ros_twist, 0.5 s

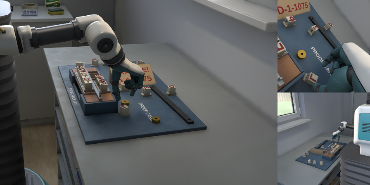R 462 -452 83, 0 0 -100, 92 40 0, 24, tips 15 20 124, 15 75 125, 6 43 74, -10 40 66, -21 39 60. Base. Camera 153 -1426 548, 31 86 -41, 95 -32 5

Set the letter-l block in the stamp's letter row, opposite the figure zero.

twist: {linear: {x: -0.002, y: 0.000, z: -0.010}, angular: {x: 0.00, y: -0.01, z: 0.00}}
gripper: {position: 0.024}
thumb: {thumb_x: 0.000, thumb_y: 0.000, thumb_z: 0.000}
index: {index_x: 0.000, index_y: 0.000, index_z: 0.000}
middle: {middle_x: 0.000, middle_y: 0.000, middle_z: 0.000}
ring: {ring_x: 0.000, ring_y: 0.000, ring_z: 0.000}
little: {little_x: 0.000, little_y: 0.000, little_z: 0.000}
cmd_vel: {linear: {x: 0.000, y: 0.000}, angular: {z: 0.000}}
